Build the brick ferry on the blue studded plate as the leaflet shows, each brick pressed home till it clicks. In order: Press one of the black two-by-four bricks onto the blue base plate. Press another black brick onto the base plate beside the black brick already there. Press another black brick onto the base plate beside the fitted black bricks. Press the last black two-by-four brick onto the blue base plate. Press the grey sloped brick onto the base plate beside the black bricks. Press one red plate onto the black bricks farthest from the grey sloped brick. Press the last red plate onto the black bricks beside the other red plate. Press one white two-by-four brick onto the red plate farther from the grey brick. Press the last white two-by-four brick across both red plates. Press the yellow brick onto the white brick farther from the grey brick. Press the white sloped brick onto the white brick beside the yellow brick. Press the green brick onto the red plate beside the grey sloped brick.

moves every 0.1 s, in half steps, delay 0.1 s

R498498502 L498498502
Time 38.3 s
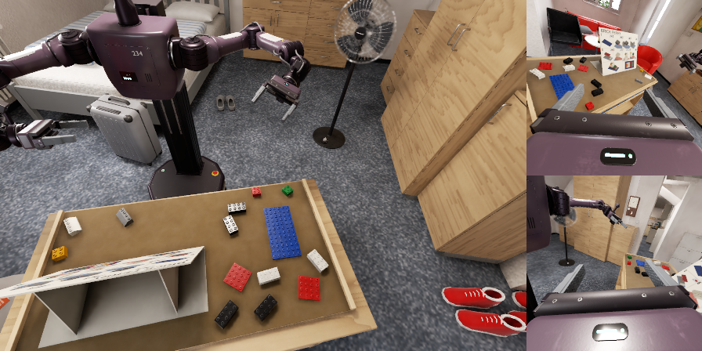C550 R365628394596507527528471409110e262618453 L507624421447529420415478548110e493610541

B501502501
B503507502
B505514503
R504500501 B507522505
L506502501 B510529508
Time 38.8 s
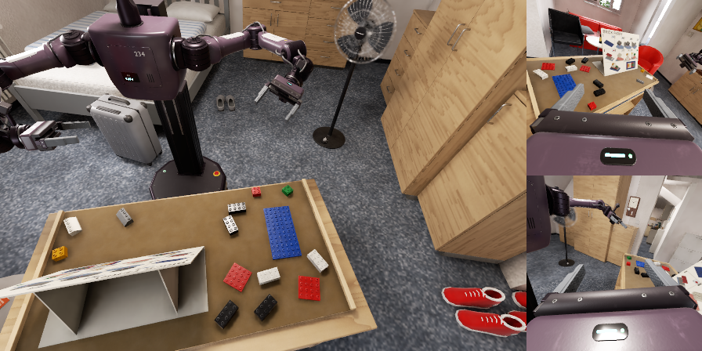C550 R369627392596507528528471409110e265618451 L511623420447529420415478548110e496610540

B512535510
B514540511
B516545512
B518550513
B519555514
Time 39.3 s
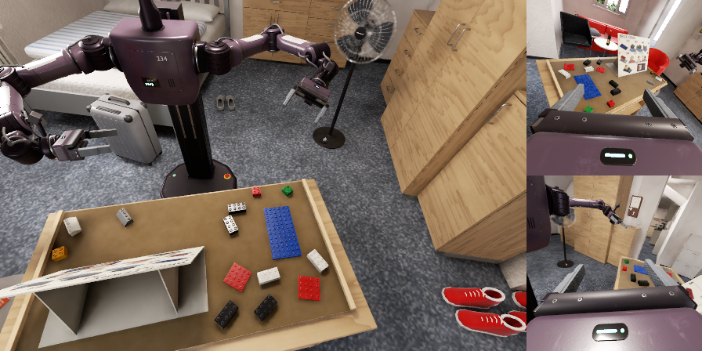C550 R396627383595507532532471410110e288618439 L537623417451529418413478544110e515610537

B519558515
B520560516
B521562517
B522563517
B522563516
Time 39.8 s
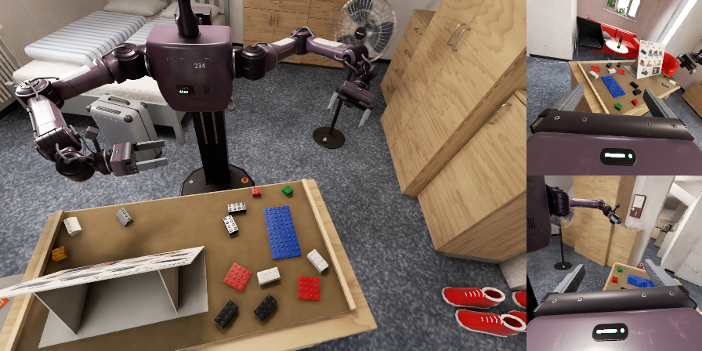C550 R437627373592507537538471412110e325618422 L576624415456529415411477539110e545610533

B521563516
B520561516
B520559516
B520556515
B518552514
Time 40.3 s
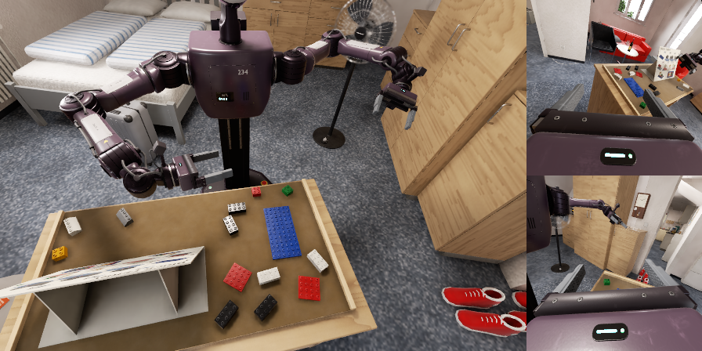C550 R480627365590507543543471415110e365618406 L616624416461529412408477533110e578610532

B516547513
B515542511
B513537510
B510531508
B508524506
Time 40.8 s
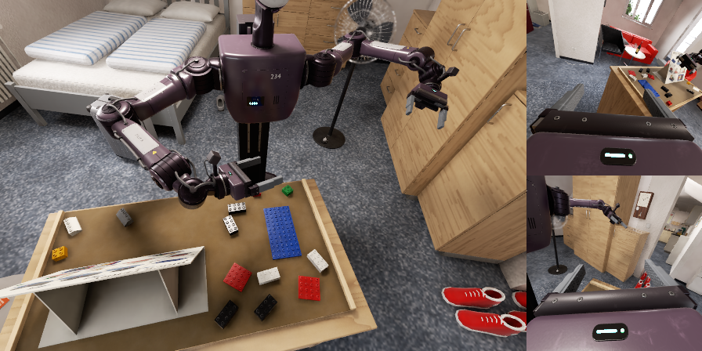C550 R511628360588507547547471417110e395618396 L644624417465529411407477529110e602610532

B506517504
B504510503
hold
hold
hold
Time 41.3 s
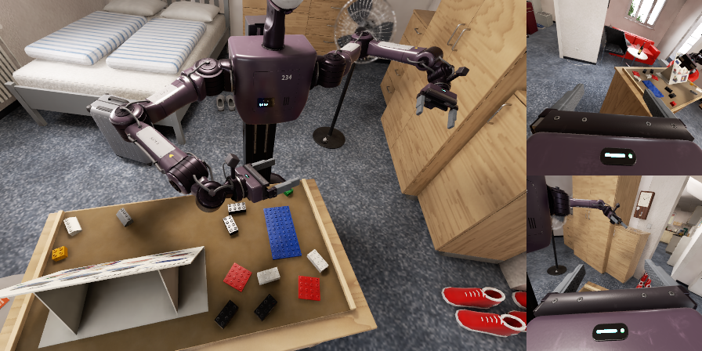C550 R519628359587507548548471417110e405618393 L651624418466529410407477528110e610610532

hold
hold
R499498502 L499498502
R497488501e501488498 L497486501e501488498
R497470503e501474498 L497470503e503474499
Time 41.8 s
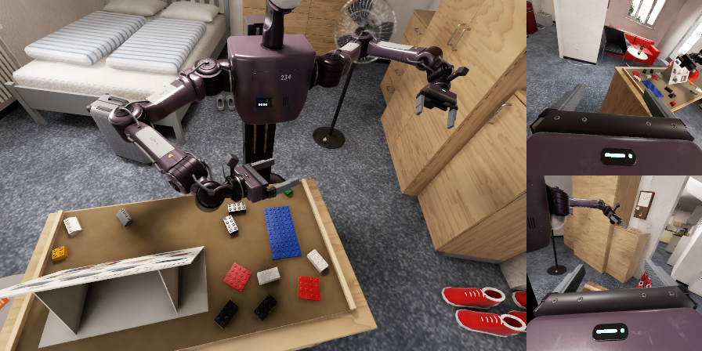C550 R519627359587507548548471417110e405618393 L651623418466529410407477528110e610610532

R497458503e503464499 L497456503e503464499
R497454503e503460499 L497450503e503460497
R497452501e503458499 L497452501e503458497
R497456501e501458498 L497456501e503458499
R497464501e501462498 L497464501e503462499
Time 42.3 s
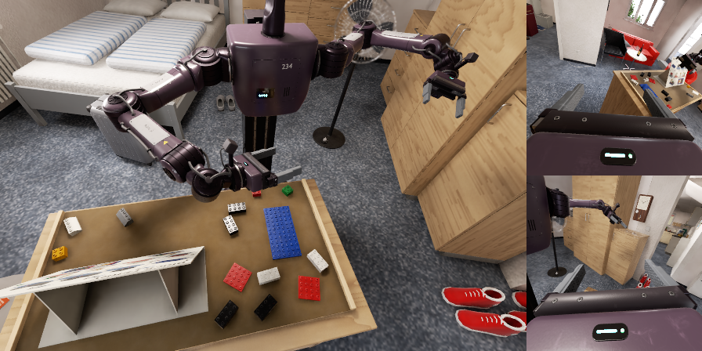C550 R519615359587507548548471417110e405608393 L651611418466529410407477528110e610600532

R497474503e503468499 L497474501e503466499
Re503480499 Le503480499
hold
L498498504
hold
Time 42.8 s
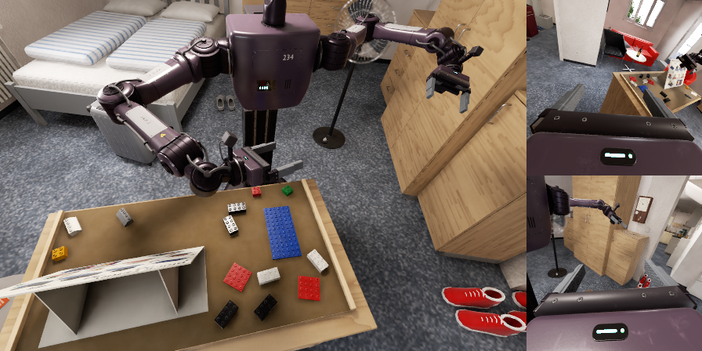C550 R519611359587507548548471417110e405601393 L651607418466529410407477528110e610593532

hold
E496500
E477502
L497498501 E445506
E412509
E389511
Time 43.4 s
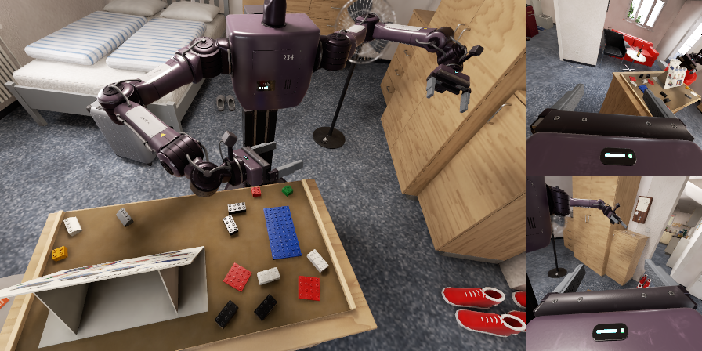C550 R519611359587507548548471417110e405601393 L651607418466529410407477528110e610593532

E383512
R498498502 E395511
E423508
hold
hold
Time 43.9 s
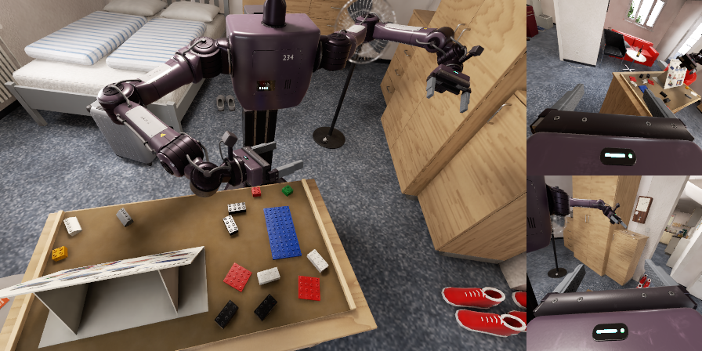C550 R519611359587507548548471417110e405601393 L651607418466529410407477528110e610593532

hold
hold
hold
hold
hold
R494500487499516504460
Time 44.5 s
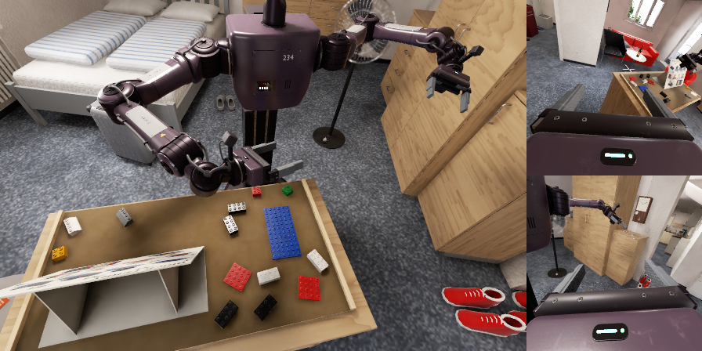C550 R519611359587507548548471417110e405601393 L651607418466529410407477528110e610593532

R490506467498532509460
R484518453500544513460
R481530443502552514500
R478538436502556514500
R478544434503558516460
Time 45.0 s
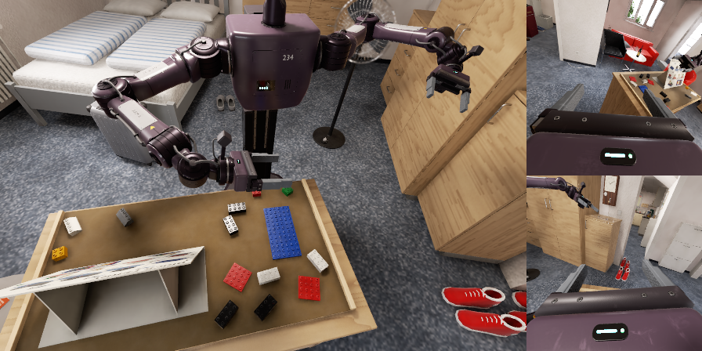C550 R516616347598517513517475405094e398602401 L651607418466529410407477528110e610593532

R476546434505558515460
R474546435507556515473
R473546437508556514500
R471546438510556512500
R469548438511556509500
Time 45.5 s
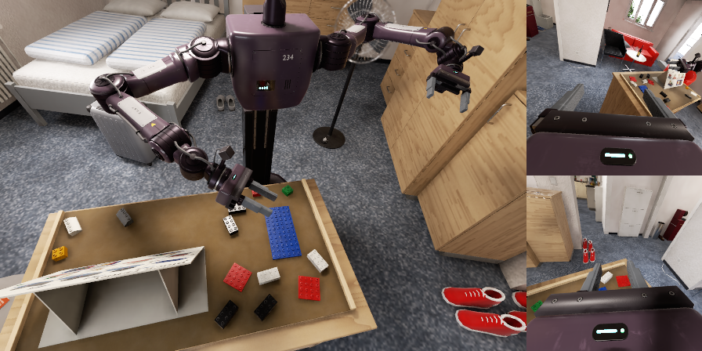C550 R509629328588531463468480407046e393603407 L651607418466529410407477528110e610593532

R469548440512556511500
R470548442514556510500
R470548442512556507500
R469550445514558506500e533516463
R467550447516558506500e543514456
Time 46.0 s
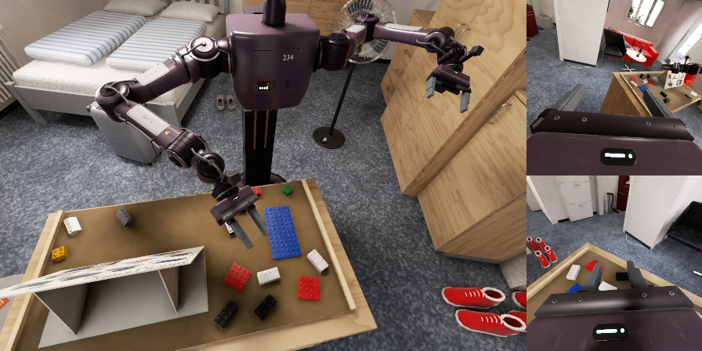C550 R501643311555544429426486435046e397607403 L651607418466529410407477528110e610593532

R469548447516556504500
R469550447515556502500
R468550451516556499500
R469548453516556497500
R469548453515556495500
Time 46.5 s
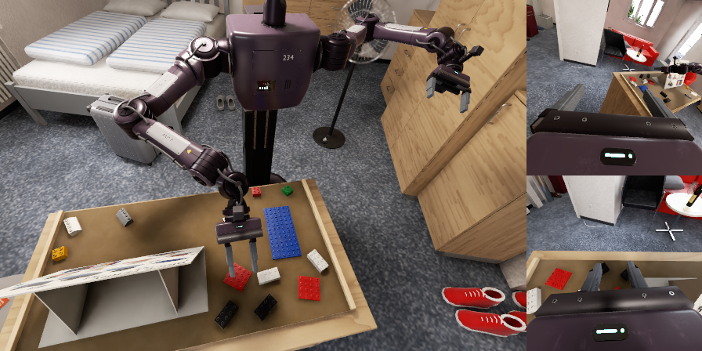C550 R493656298516556419403491475046e411613391 L651607418466529410407477528110e610593532

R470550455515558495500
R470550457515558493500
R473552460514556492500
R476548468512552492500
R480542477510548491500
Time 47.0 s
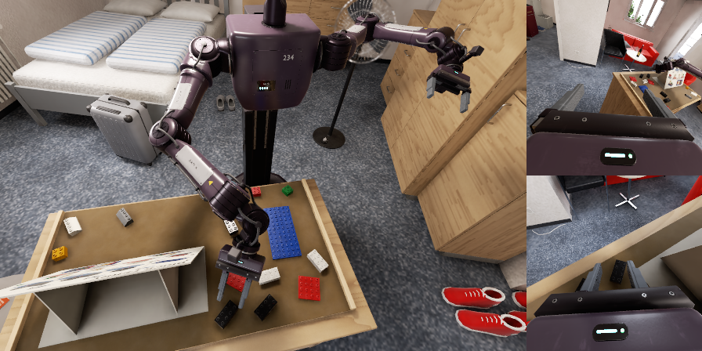C550 R484671284474568432406497533046e436621382 L651607418466529410407477528110e610593532

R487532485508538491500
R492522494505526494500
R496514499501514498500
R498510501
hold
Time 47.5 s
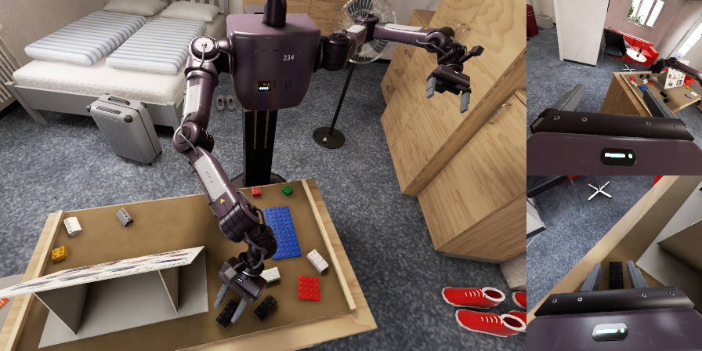C550 R481678280460573444418499557046e452622380 L651607418466529410407477528110e610593532

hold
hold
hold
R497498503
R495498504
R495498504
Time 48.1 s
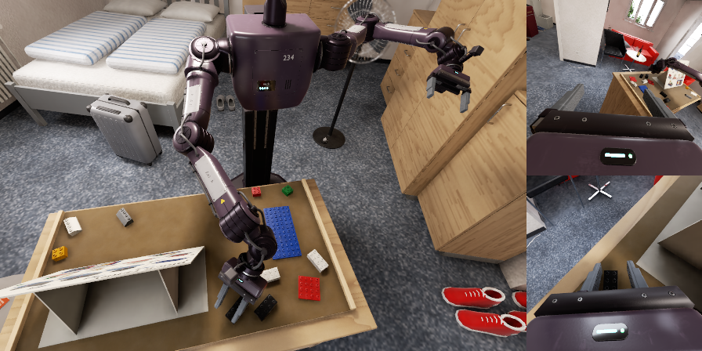C550 R481679280461573444418499557046e453622380 L651607418466529410407477528110e610593532

hold
hold
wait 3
R521480521499506498500
R543466539499512498500
R548488540500510500500
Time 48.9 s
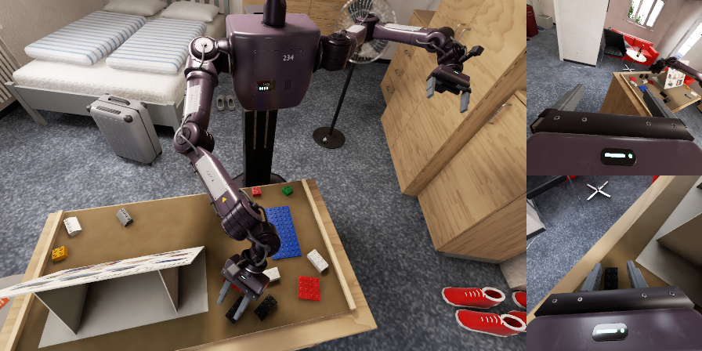C550 R484676283460573445419500559046e453622380 L651607418466529410407477528110e610593532

R537518533502508499500
R518524518
R502514506
hold
hold
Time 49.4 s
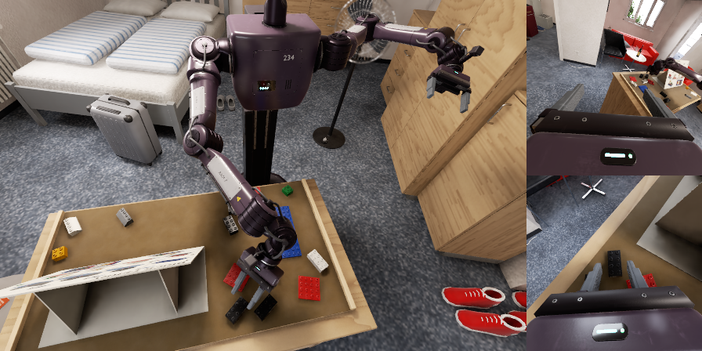C550 R491679288457573448423500563046e459625381 L651607418466529410407477528110e610593532

hold
hold
hold
hold
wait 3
R492480494
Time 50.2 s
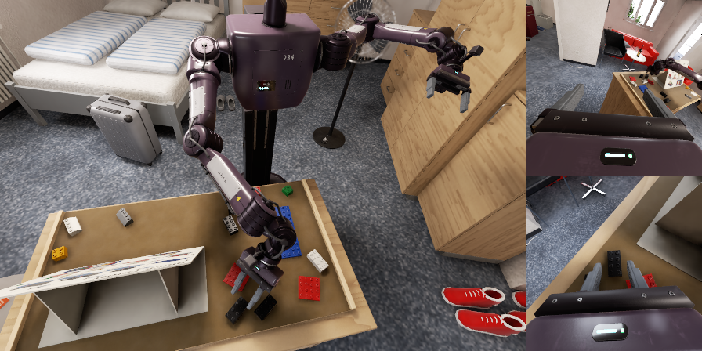C550 R491679288457574448422500563046e458625381 L651607418466529410407477528110e610593532

R486466488
R486488488498502501500
R489518491
R494520495
R498510501
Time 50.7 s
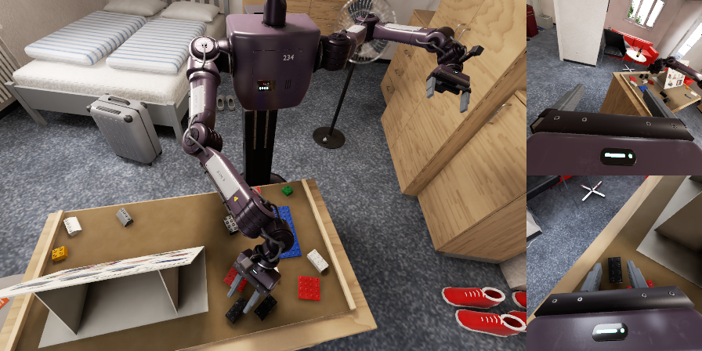C550 R489677285456573447423500564046e459623380 L651607418466529410407477528110e610593532

R497504503
hold
hold
hold
hold
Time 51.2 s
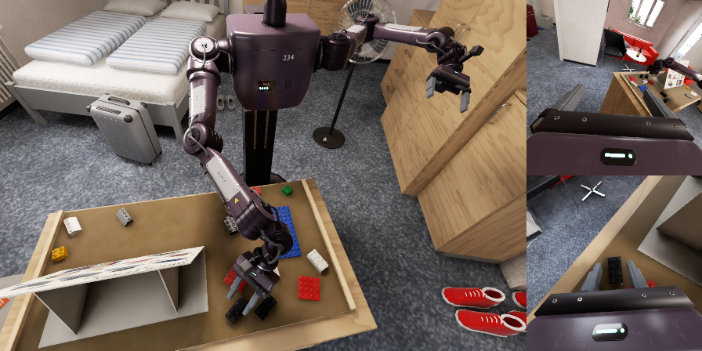C550 R489679285456573447423500564046e459623380 L651607418466529410407477528110e610593532

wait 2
R495518497
R491536490
R489540491
R493538496499498498500
R496530501
